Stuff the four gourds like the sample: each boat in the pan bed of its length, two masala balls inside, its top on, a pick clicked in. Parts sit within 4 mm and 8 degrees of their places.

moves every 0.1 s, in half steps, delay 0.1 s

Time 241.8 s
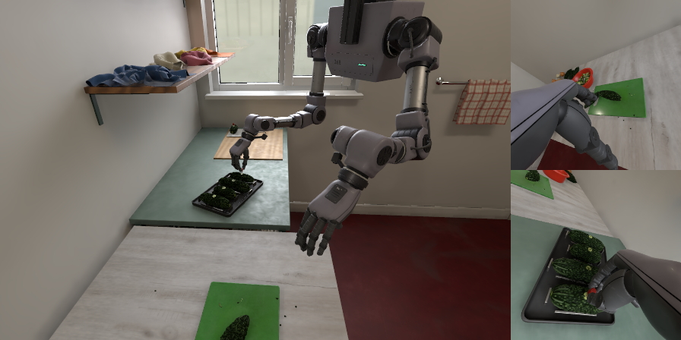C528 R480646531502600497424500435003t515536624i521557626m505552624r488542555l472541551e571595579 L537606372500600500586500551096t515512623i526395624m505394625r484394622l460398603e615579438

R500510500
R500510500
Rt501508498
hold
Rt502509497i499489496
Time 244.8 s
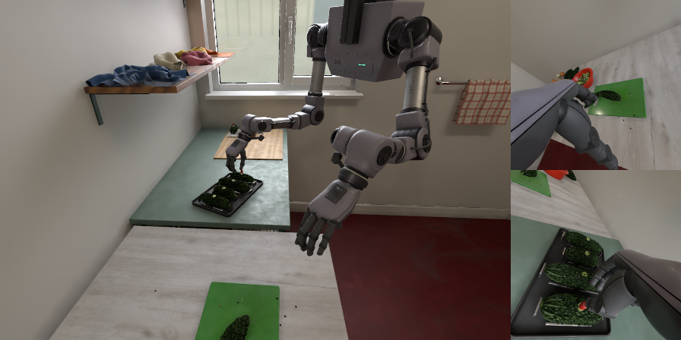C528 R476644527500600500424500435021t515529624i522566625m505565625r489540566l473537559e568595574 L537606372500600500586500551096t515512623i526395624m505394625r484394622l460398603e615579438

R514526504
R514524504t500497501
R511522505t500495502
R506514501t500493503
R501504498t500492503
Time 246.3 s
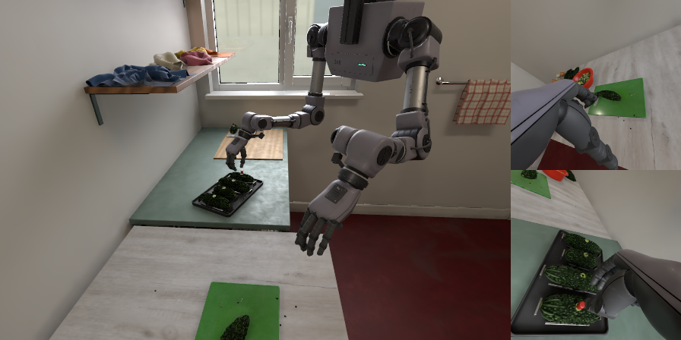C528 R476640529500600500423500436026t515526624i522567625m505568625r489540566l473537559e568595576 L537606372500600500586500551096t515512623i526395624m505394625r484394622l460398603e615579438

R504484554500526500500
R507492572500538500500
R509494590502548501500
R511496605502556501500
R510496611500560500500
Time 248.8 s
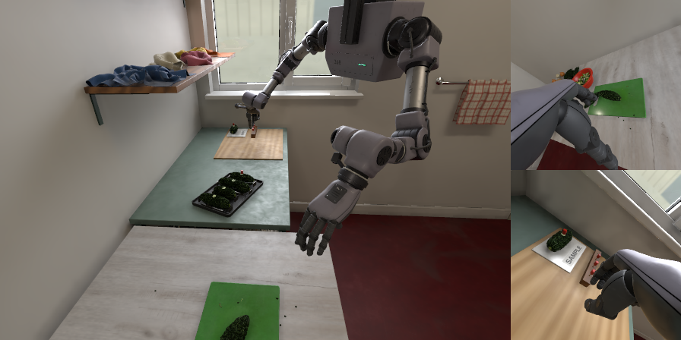C528 R489636664499600500525500597027t515526624i522568625m505568625r489540566l473537559e544536659 L537606372500600500586500551096t515512623i526395624m505394625r484394622l460398603e615579438

R510500611501560498500
R511502609500560500500
R510506595500552500500
R508508575500542500500
R508516549501528498500
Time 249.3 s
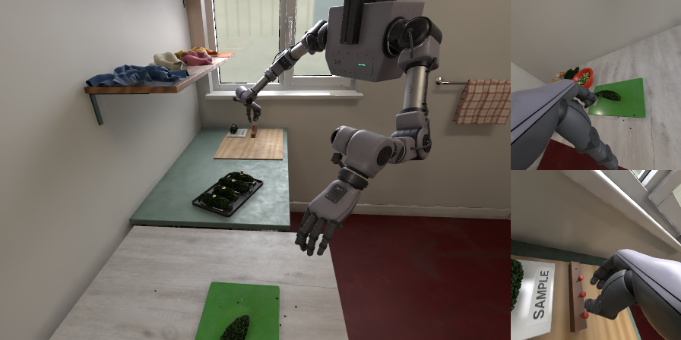C528 R491636691499600500569501572027t515526624i522568625m505568625r489540566l473537559e542545655 L537606372500600500586500551096t515512623i526395624m505394625r484394622l460398603e615579438

R505520531501516498500
R504516512
R501508503
hold
hold
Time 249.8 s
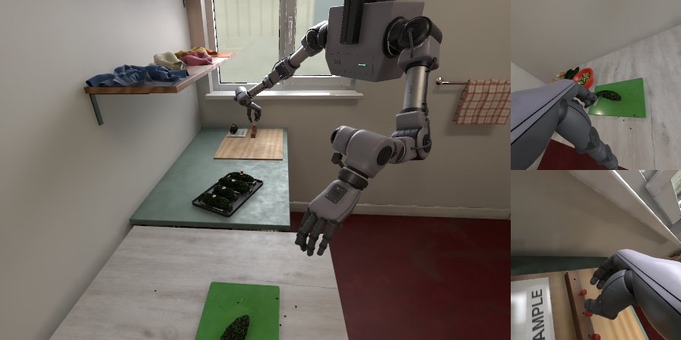C528 R492639697500600499577500564027t515526624i522568625m505568625r489540566l473537559e540552650 L537606372500600500586500551096t515512623i526395624m505394625r484394622l460398603e615579438

hold
hold
hold
R501510505t500502500
R503522511t500506499i500498500m500498499r500500499l500500499
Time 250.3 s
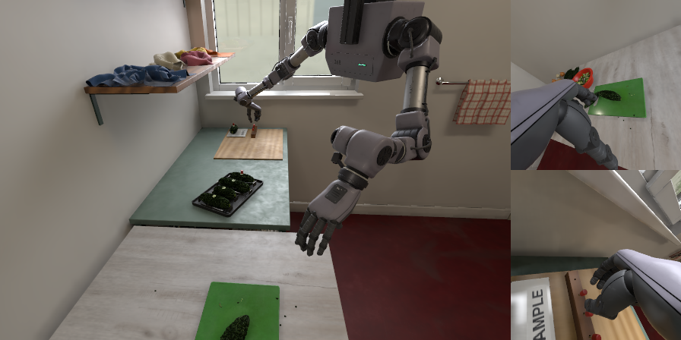C528 R492640697500600500576500564027t515526624i522568625m505568625r489540566l473537559e540553649 L537606372500600500586500551096t515512623i526395624m505394625r484394622l460398603e615579438

R504532509t500501500i500499500m500499500r500500501l500500501
R501534505502500501500t500502500m500499500r500500501l500500501
R501530503t500498500
R500524500
R501512498r500500499
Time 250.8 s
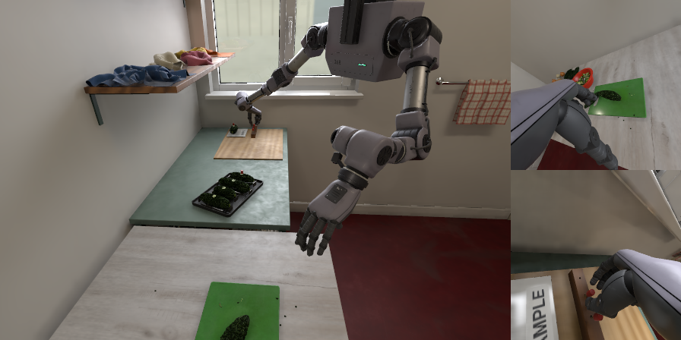C528 R493648698500600500577500564023t515528624i522567625m505567625r489540567l473537560e535562640 L537606372500600500586500551096t515512623i526395624m505394625r484394622l460398603e615579438

hold
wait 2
Rt500501500i500499500m500499500
Rt500504500i500496500m500496500
Rm500496500
Rt500504500i500496500m500496500
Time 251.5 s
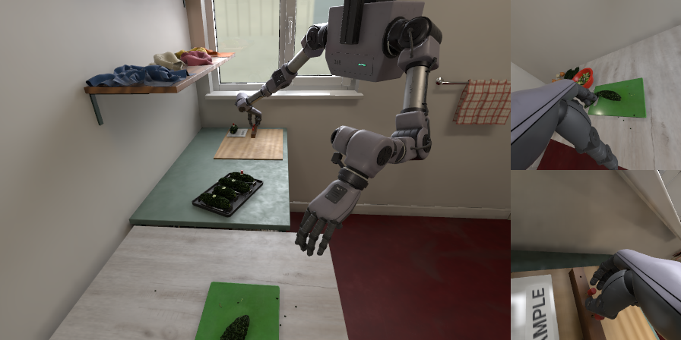C528 R493648698500600500577500564020t515530624i522564625m505564625r489540566l473537560e535562639 L537606372500600500586500551096t515512623i526395624m505394625r484394622l460398603e615579438

Rt500503500i500496500m500496500
Rt500503500i500496500m500496500
Rt500503500i500496500m500496500
Rt500503500i500496500m500495500
Rt500503500i500495500m500495500
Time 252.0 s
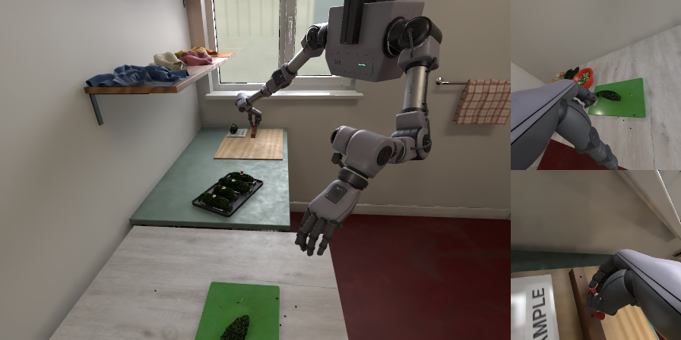C528 R493648698500600500577500564009t515534624i521559625m505558625r489540566l473537560e535562639 L537606372500600500586500551096t515512623i526395624m505394625r484394622l460398603e615579438

Rt500499500i500501500m500495500
Ri500501499m500495500
Rt500504499i500496499m500500499l500500499
Rt501509498i499493499m500499499r500500498l500500498
Rm500499499r500500497l500500497
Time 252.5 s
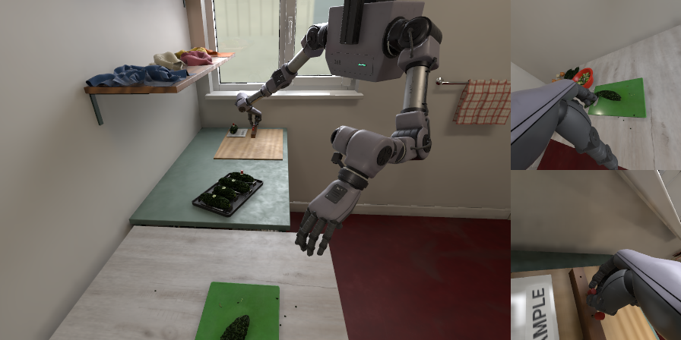C528 R493648698500600500577500564005t515535624i521558625m505553625r489540566l473537559e535562639 L537606372500600500586500551096t515512623i526395624m505394625r484394622l460398603e615579438

R499498502t501505499i500496499m500500499r500500497
R499484502i500495498r500500497l500500498
R498466499t501506499i500494498r500500497l500500498
R495446492500492500500t501507498m500499500r500500497l500500498
R490438478500482500500t501508497i499494498m500498500r500501497l500500498
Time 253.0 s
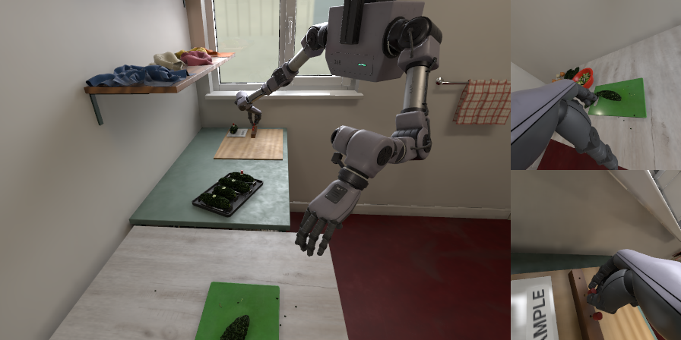C528 R493643698500600501576500565004t515536624i521557626m505553624r489540561l473537556e540555648 L537606372500600500586500551096t515512623i526395624m505394625r484394622l460398603e615579438

R478442444498470499500t502509497i499492497r500501497l500501498
R465452408497460498500t502510497m500497499l500501498
R459470386497454498500m500498499r500501498l500501498
R457482375497452498500l500501498
R455492374498452499500i499491497r500501499
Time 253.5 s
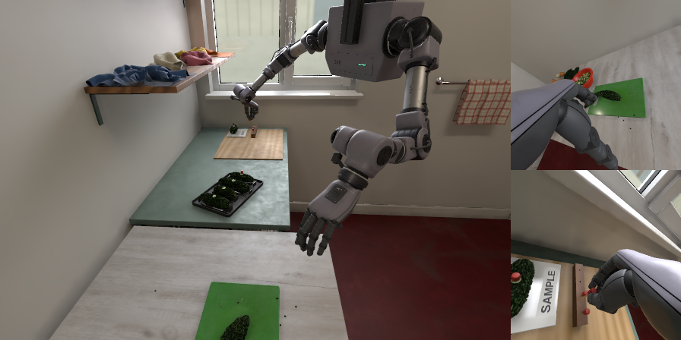C528 R485631679500600501552499586002t515537624i521557626m505551624r488542557l473539552e540536658 L536606372500600500586500551096t515512623i526395624m505394625r484394622l460398603e615579438

R452498375498452499500
R451502377497452501500
R449502373499450502500t502509497r500501499l500501499
R451500377499452502500
R450502374500450500500
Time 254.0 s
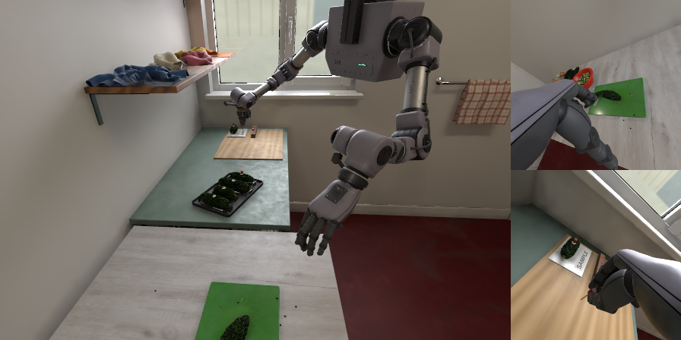C528 R473630647500600500511500599002t515537624i521557626m505551624r488543556l472540551e546564644 L537606372500600500586500551096t515512623i526395624m505394625r484394622l460398603e615579438

R451502377502450501500
R450502374501450503500
R451502377499452502500
R451502377500452500500
R453500380500454500500
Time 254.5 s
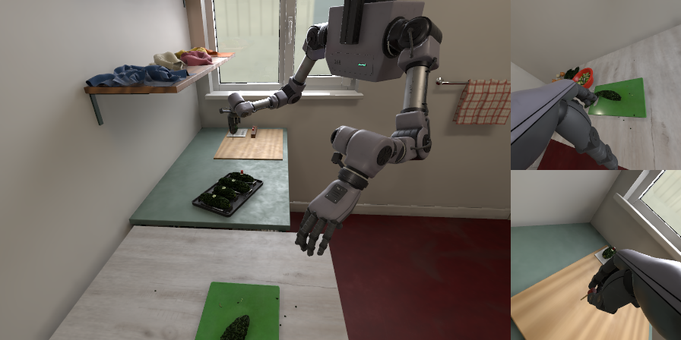C528 R460631615500600500467500595002t515537624i521557626m505551624r488543555l472540551e546584616 L537606372500600500586500551096t515512623i526395624m505394625r484394622l460398603e615579438

R456500384499456502500
R465500408499466502500
R473500430500476500500
R486500461500488500500
Rt502505498i499492497m500501500
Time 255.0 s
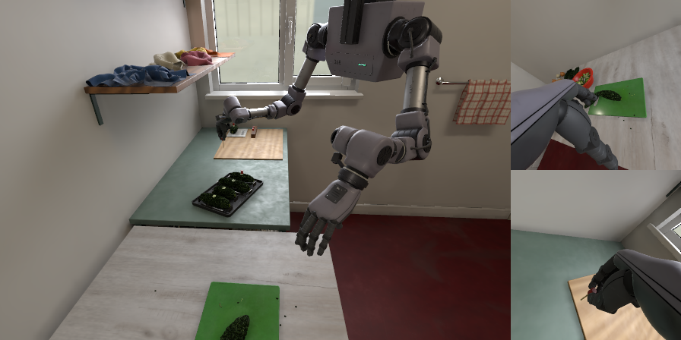C528 R451630590501600500440500580002t515537624i521557626m505551624r488543555l472540551e543589597 L537606372500600500586500551096t515512623i526395624m505394625r484394622l460398603e615579438

R500502500r500500501
hold
R500500500499500502500l500500501
hold
hold
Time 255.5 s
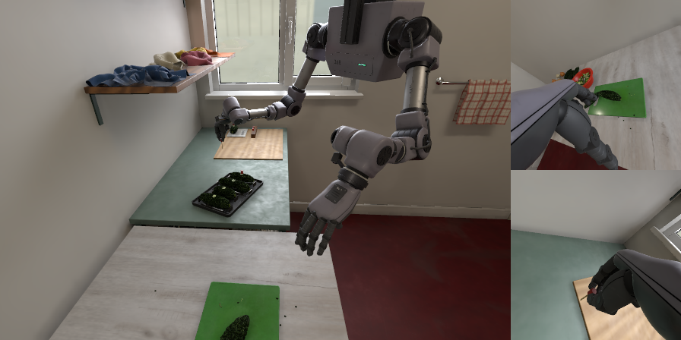C528 R450631590500600500440500580004t515536624i521557626m505552624r488543556l472540551e543589597 L537606372500600500586500551096t515512623i526395624m505394625r484394622l460398603e615579438

B500501499
B502509493
B506524483
B510539472
B513550464
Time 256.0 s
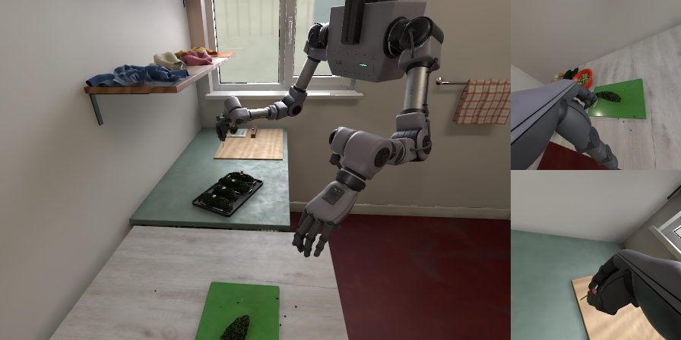C528 R454630590500600500442500582004t515536624i521557626m505552624r488543556l472540551e548589592 L533606370500600500587500549096t515512623i526395624m505394625r484394622l460398603e613579429

B514553462
B514550464
B511540471
B506524482
R499498506
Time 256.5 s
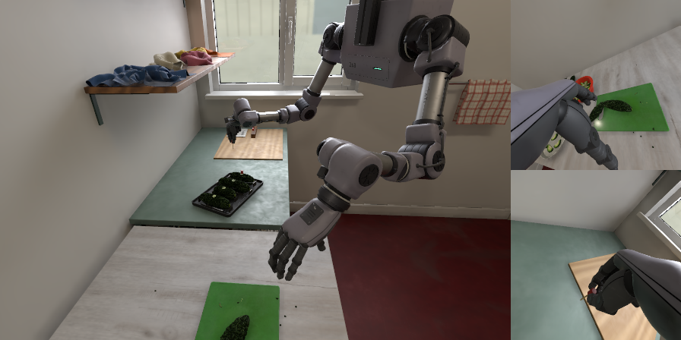C528 R467631582500600499453500588004t515536624i521557626m505552624r488543556l472540551e561589576 L519605354500600500593500538096t515512623i526395624m505394625r484394622l460398603e606579407

hold
hold
hold
hold
hold
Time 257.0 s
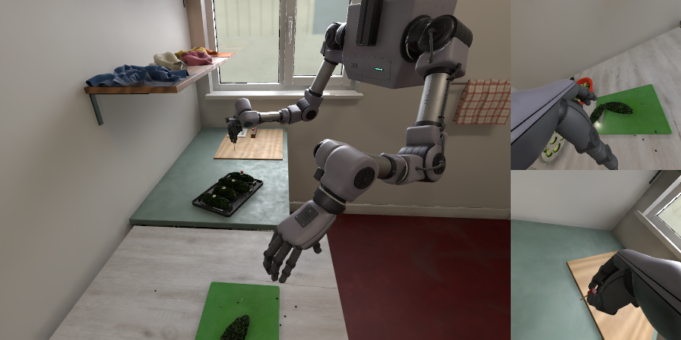C528 R468631583500600500453500588004t515536624i521557626m505552624r488543556l472540551e561589576 L519606355500600500593500537096t515512623i526395624m505394625r484394622l460398603e606579407

R500490481
R502484462500498500500
R502486450500488500500
R504494455502476501500
R503496448502464501500
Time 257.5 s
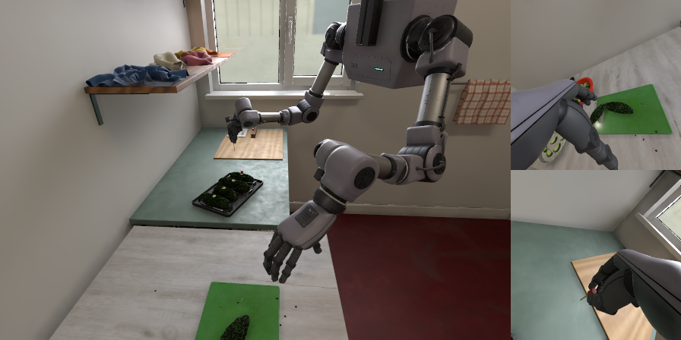C528 R468628575500600500448500585004t515536624i521557626m505552624r488543556l472540551e562591570 L519606354500600500593500537096t515512623i526395624m505394625r484394622l460398603e606579407

R505498435502454501500
R504498420502446501500
R506500417501442503500
R506500417501440503500t502508498m500499500
R505500419501440503500t502509498i499492497l500500499
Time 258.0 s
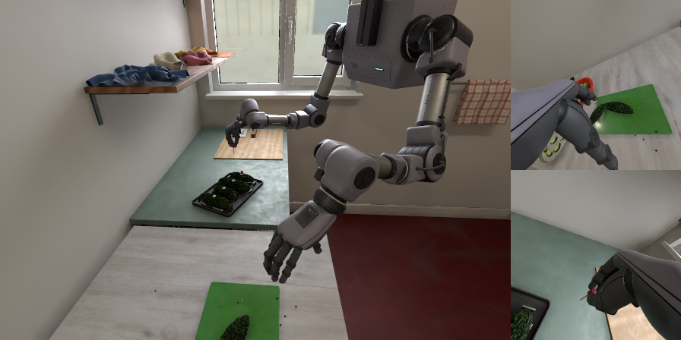C528 R469627557498600501416497554004t515536624i521557626m505552624r488543556l472540551e570594561 L519606355500600500593500537096t515512623i526395624m505394625r484394622l460398603e606579407

R505500419501442503500i499491497
R506500417499442502500m500498499
R505502414498440503500t502509497
R504502416498440503500
R505502419498442503500
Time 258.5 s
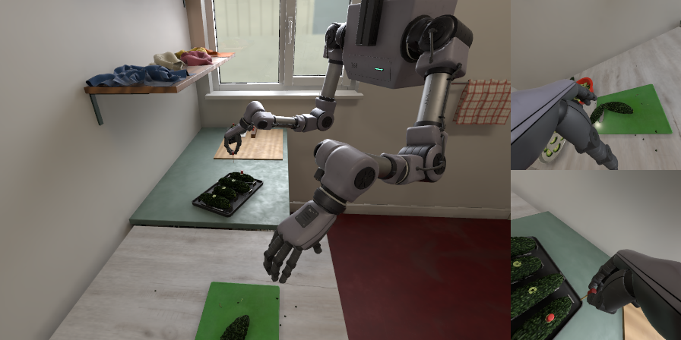C528 R470628535495600501400495503003t515536624i521557626m505551623r488543556l472540551e575595552 L519606355500600500593500537096t515512623i526395624m505394625r484394622l460398603e606579407

R503504422499444502500
R502506431499450502500
R503508445497462501500
R503514464497474501500
R502516478497486501500
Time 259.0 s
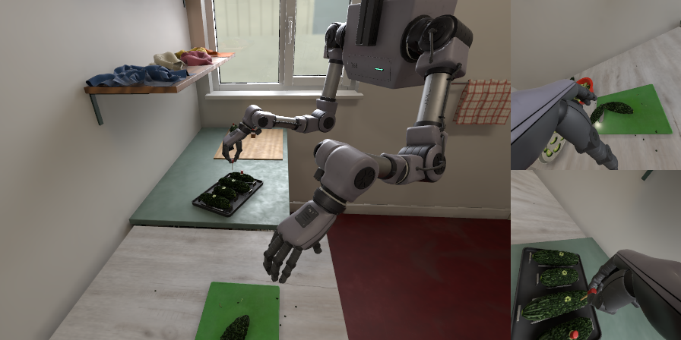C528 R471629518494600498408493462003t515536624i521557626m505551623r488543556l472540551e574594546 L519606355500600500593500537096t515512623i526395624m505394625r484394622l460398603e606579407

R501512491t502506499i499493498m500501501
hold
R500502500500500500500i499492497
Rl500500501
hold
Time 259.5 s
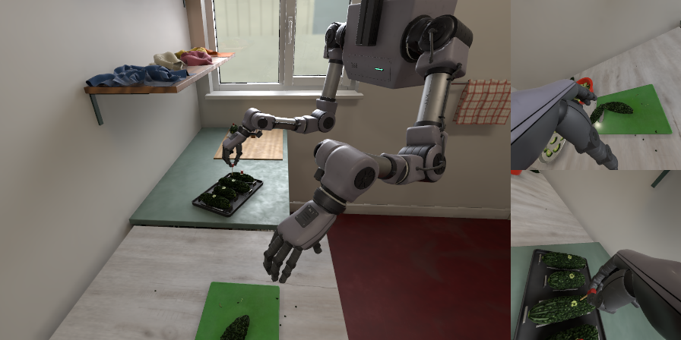C528 R471631516493600497410493458004t515535625i521556626m505552624r488543556l472540551e574594546 L519606355500600500593500537096t515512623i526395624m505394625r484394622l460398603e606579407

hold
hold
hold
R498508499500500496500
R497516501502500489500
R496520500503500488500
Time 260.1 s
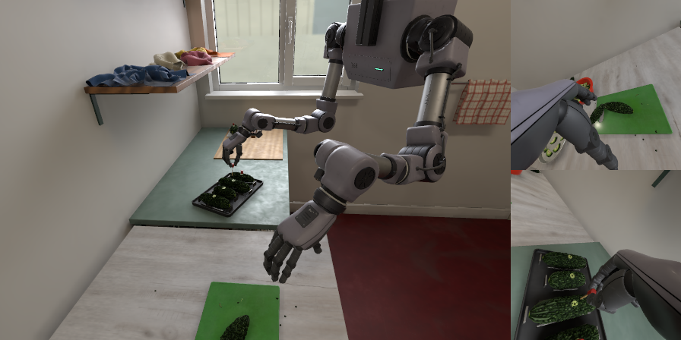C528 R471632516495600497409495458004t515535625i521556626m505552624r488543556l472540551e572594546 L519606355500600500593500537096t515512623i526395624m505394625r484394622l460398603e606579407

R496520500503500488500
R498518499
R498516499
R500512500
R500508500
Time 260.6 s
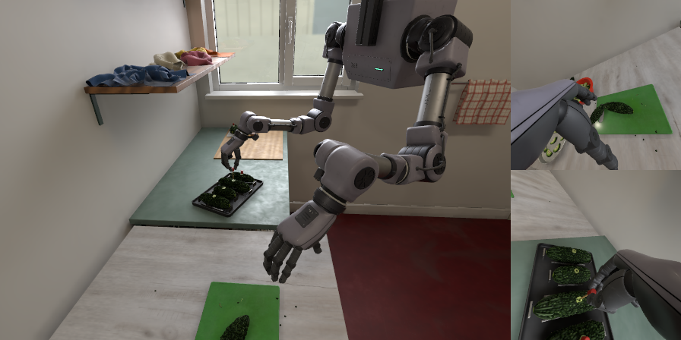C528 R471637516502600499409502458004t515535625i521556626m505552624r488543556l472540551e569593545 L519606355500600500593500537096t515512623i526395624m505394625r484394622l460398603e606579407

R500506500
hold
hold
hold
R500510500
R500520500
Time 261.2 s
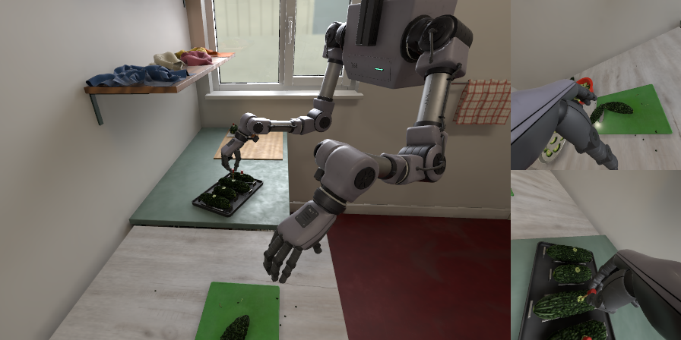C528 R471638516502600499409501458004t515535625i521556626m505552624r488543556l472540551e569593545 L519606355500600500593500537096t515512623i526395624m505394625r484394622l460398603e606579407

R500528500
R500528500
R500524500
R500518500t501507498i500494498m500499499
R500512500
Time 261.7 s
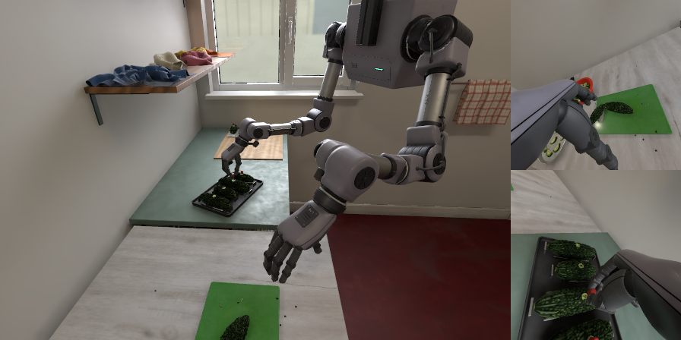C528 R471645516502600499409501458004t515535625i521556626m505552624r488543556l472540551e569593546 L519606355500600500593500537096t515512623i526395624m505394625r484394622l460398603e606579407

R500510500
R500510500
R500510500
hold
hold
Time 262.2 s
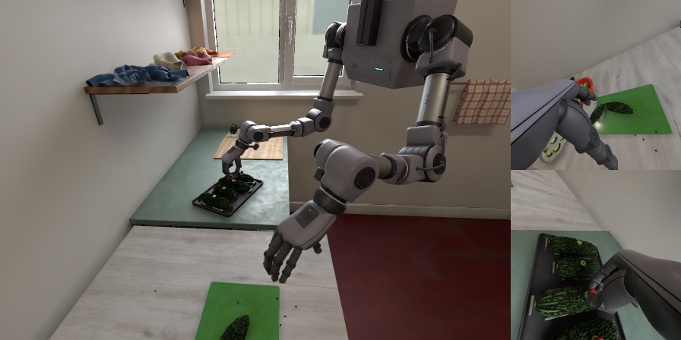C528 R471647516502600499409501458004t515535624i521556626m505551624r488543556l472540551e569593546 L519606355500600500593500537096t515512623i526395624m505394625r484394622l460398603e606579407

hold
Rt501504499i500497499
Rt500501500i500499500
Rt500499500i500501500m500501500
Rt500499500
R500502500t500499500i500501500m500502500
Rt500499500i500501500m500502500
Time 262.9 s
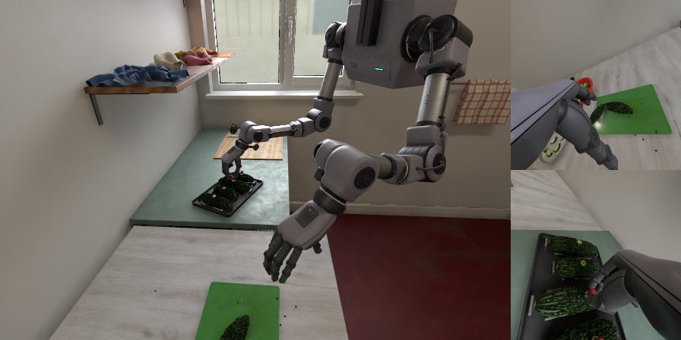C528 R471647516502600499409501458006t515534625i521558626m505552624r488543556l472540551e569593546 L519606355500600500593500537096t515512623i526395624m505394625r484394622l460398603e606579407

Rt500495500i501505500m500506501
Rt500493500i501508499m500511501r500498504l500498504
Rt500495499i501506499r500497507l500499504
Rt500498500m500506501r500497507l500499505
Rm500503501r500499505l500499504
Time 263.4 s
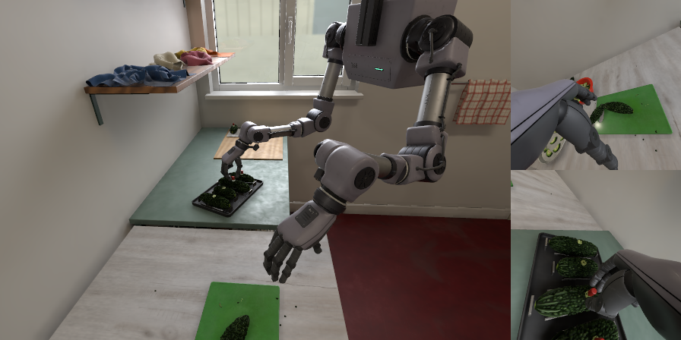C528 R471648516502600499409501458022t515528624i522565625m505563625r489540561l473539555e569593546 L519606355500600500593500537096t515512623i526395624m505394625r484394622l460398603e606579407

Rr500500503l500499504
R500492500
R500480500r500500501
R500472500
R500474500
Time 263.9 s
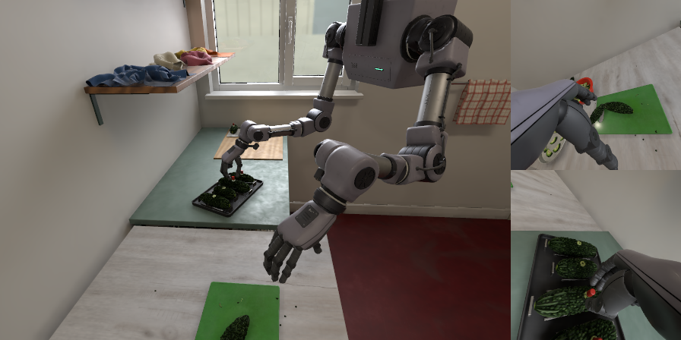C528 R471645516502600499409501458023t514528625i522566625m505565625r489540566l473538560e569593546 L519606355500600500593500537096t515512623i526395624m505394625r484394622l460398603e606579407

R491484495502498501500
R472494488502498504500
R467504485502500504500
R482512491
R498516499
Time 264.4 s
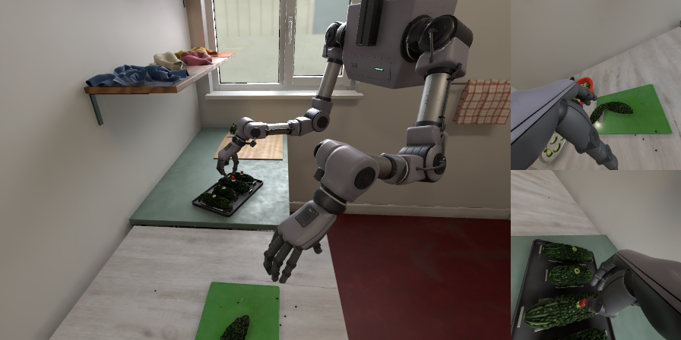C528 R466643513500600500409500458023t514528625i522566625m505565625r489540566l473538560e565592543 L519606355500600500593500537096t515512623i526395624m505394625r484394622l460398603e606579407

R508516502
R510518503t501500500
R515526502
R517528503
hold
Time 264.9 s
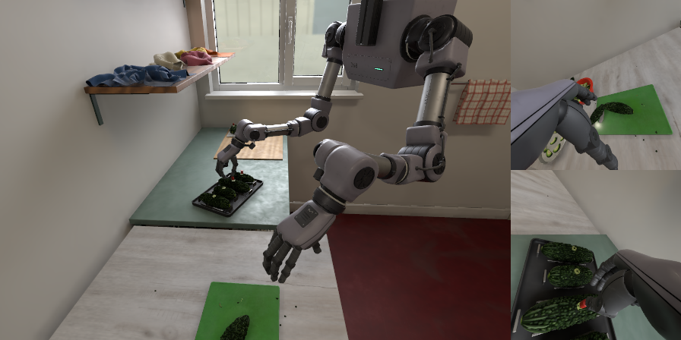C528 R466644513500600500409500458019t515531624i522566625m505565625r489540566l473538560e566592543 L518606355500600500593500537096t515512623i526395624m505394625r484394622l460398603e606579407

R509520501
R503510499t499495502
R500498500t499494502
R497486501
R497482501t500496501
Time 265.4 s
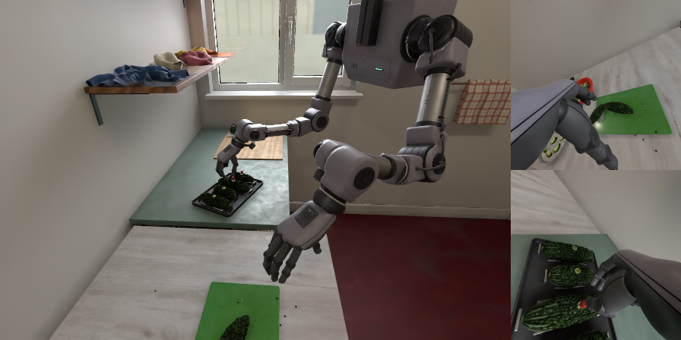C528 R466644513501600500409501458023t515528625i522566625m505565625r489540566l473538560e565592543 L519606355500600500593500537096t515512623i526395624m505394625r484394622l460398603e606579407

Rt500501500
R500496500t500502499
hold
hold
R501484514t500498500i500502500m500503500
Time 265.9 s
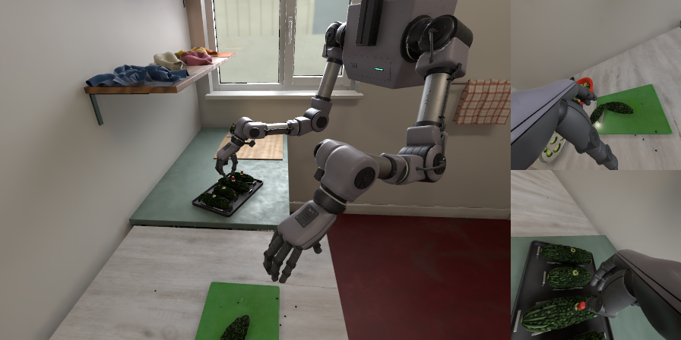C528 R466642513500600500409500458022t515528624i522566625m505565625r489540566l473538560e565592543 L519606355500600500593500537096t515512623i526395624m505394625r484394622l460398603e606579407

R505470534500502500500
R511470567500510500500m500502500
R516482596500520500500
R520490617500526500500
R519494626500528500500
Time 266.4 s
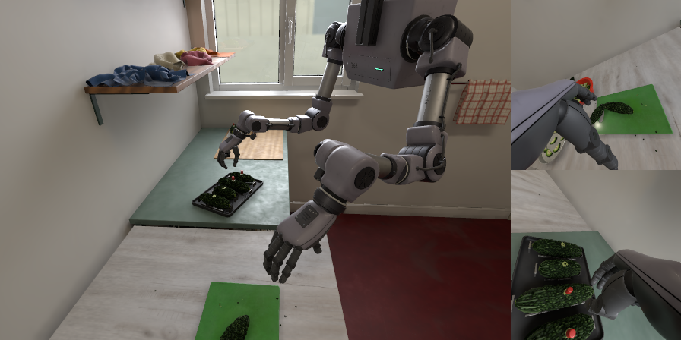C528 R468636529500600500406500467026t515526624i522568625m505568626r489540566l473538560e570594559 L519606354500600500593500537096t515512623i526395624m505394625r484394622l460398603e606579407

R519498626500528500500
R520500629500528500500
R521500627500526500500
R520500629500528500500
R520500629500528500500
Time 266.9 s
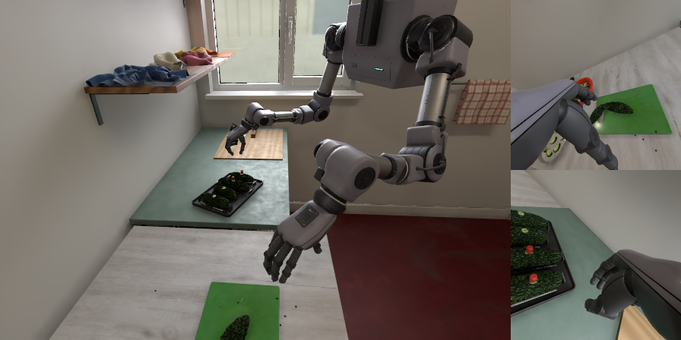C528 R474635563500600500400500491026t515526624i522568625m505568626r489540566l473538560e577588590 L519606354500600500593500537096t515512623i526395624m505394625r484394622l460398603e606579407

R519502626500528500500
R521500627501528498500
R520500629501528498500
R519500626500528500500
R520502625500528500500
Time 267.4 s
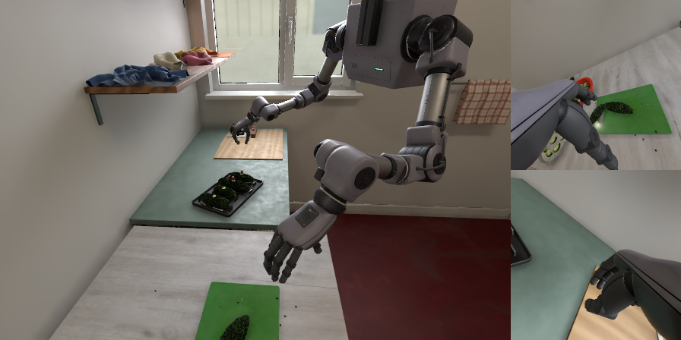C528 R479636596500600500401500516027t515526624i522568625m505568626r489540566l473538560e580568619 L519606355500600500593500537096t515512623i526395624m505394625r484394622l460398603e606579407

R521500627500528500500
R520500629502530501500
R520500629502530501500
R521500627500528500500
R521500627500528500500
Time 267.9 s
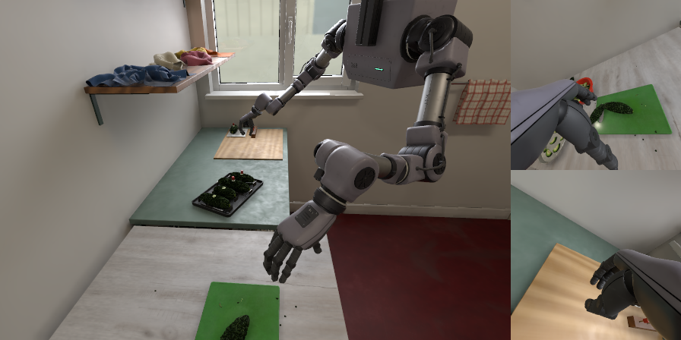C528 R485636629500600500409500541027t515526624i522568625m505568626r489540566l473538560e576544635 L519606355500600500593500537096t515512623i526395624m505394625r484394622l460398603e606579407

R521500627500528500500
R520500625500528500500
R520500629500530500500
R520502629502530501500
R522504626503528499500
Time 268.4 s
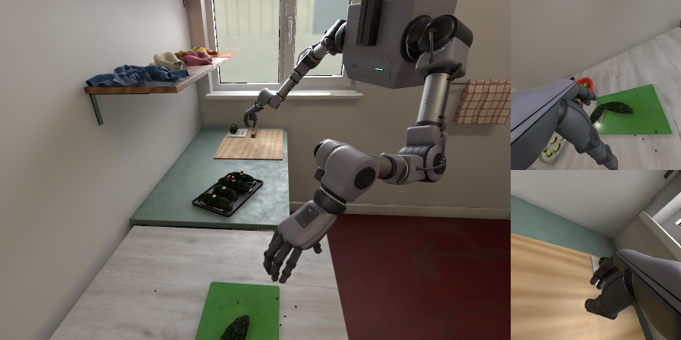C528 R490636663500600499422500563027t515526624i522568625m505568626r489540566l473538560e573538637 L519606355500600500593500537096t515512623i526395624m505394625r484394622l460398603e606579407

R519506612501524498500
R515510595500522500500
R510516565502514501500
R508522537503508499500
R502518515
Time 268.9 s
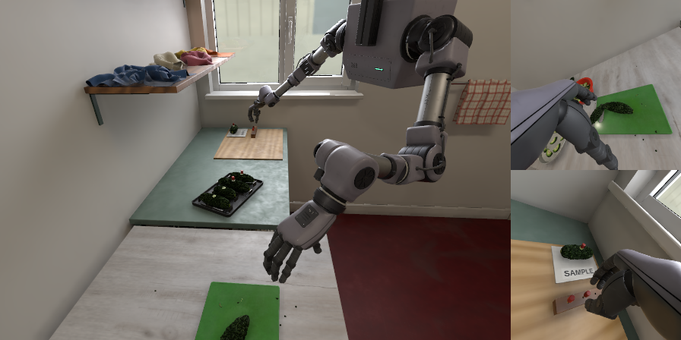C528 R494638687499600499435500576027t515526624i522568625m505568626r489540566l473538560e571549631 L519606355500600500593500537096t515512623i526395624m505394625r484394622l460398603e606579407

hold
hold
hold
hold
hold
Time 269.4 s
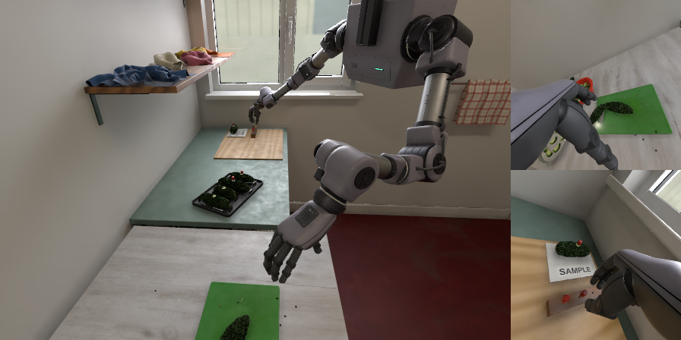C528 R494640688500600500435500576027t515526624i522568625m505568626r489540566l473538560e570551630 L519606355500600500593500537096t515512623i526395624m505394625r484394622l460398603e606579407

hold
R496510502t500501500i500499500m500498500
R491522504t501504499m500498499
R490532501t501508499i500498500m500496499r500500498l500500498
R496534500500502500500t501500500i500499500m500499500r500500501l500499500
R499530502t500497500m500501500r500500501
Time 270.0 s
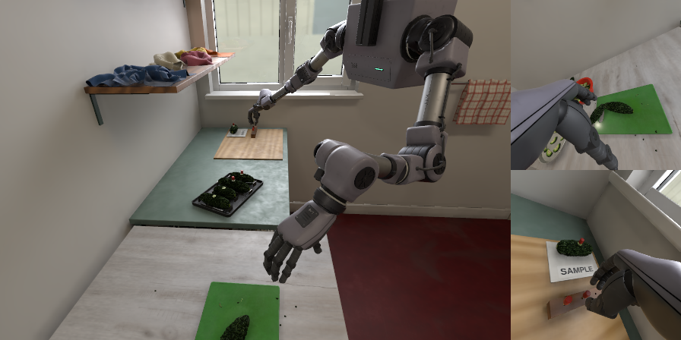C528 R493644689500600500435500576019t515531624i522566625m505565625r489540565l473538559e564558624 L519606354500600500593500537096t515512623i526395624m505394625r484394622l460398603e606579407

R500524500l500500501
Rt499498500m500501500
R500504500
hold
hold
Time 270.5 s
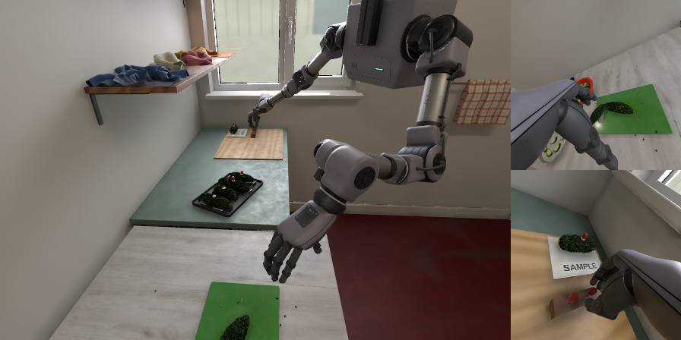C528 R493648689500600500436500577024t515527624i522566625m505567625r489540566l473538560e561561620 L519606355500600500593500537096t515512623i526395624m505394625r484394622l460398603e606579407

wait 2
Rt500502500i500498500m500497500
Rt500504500i500496500m500496500
Rm500496500
Rt500504500i500496500m500496500
Ri500496500m500496500
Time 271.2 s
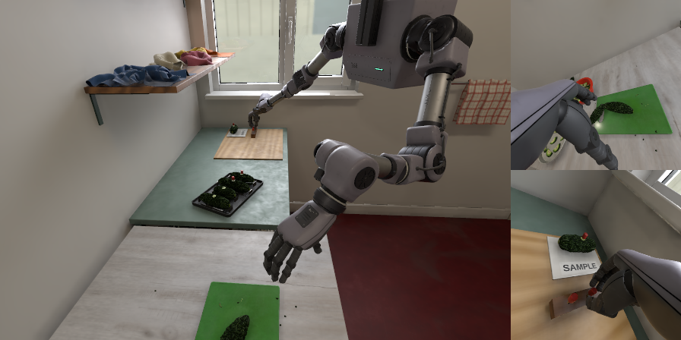C528 R492648689500600500436500577016t515531624i522562625m505562625r489540566l473538560e561561620 L519606355500600500593500537096t515512623i526395624m505394625r484394622l460398603e606579407

Rt500503500i500496500m500496500
Rt500503500i500496500m500495500
Rt500503500i500496500m500495500
Rt500503500i500496500m500495500
Rt500499500i500495500m500495500
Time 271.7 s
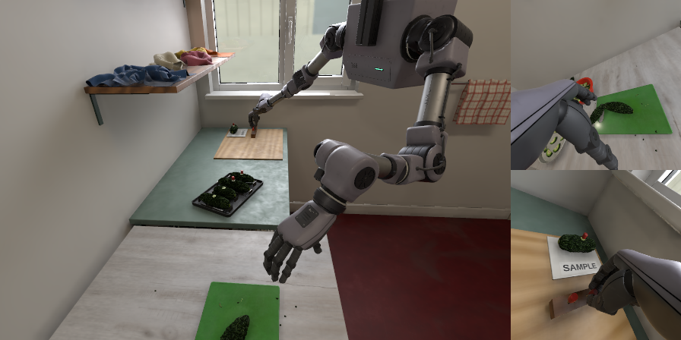C528 R492648689500600500436500577007t515534624i521556625m505555625r489540566l473538560e561561620 L519606355500600500593500537096t515512623i526395624m505394625r484394622l460398603e606579407

Rt500502499i500499499m500499499
Rt501508498i500498499m500499498r500500498l500500499
Rt502513496i500498498m500498497r500500497l500500497
Ri500496498m500496498r500500497
R500490500t501510497i500494498m500495498r500500497l500500497
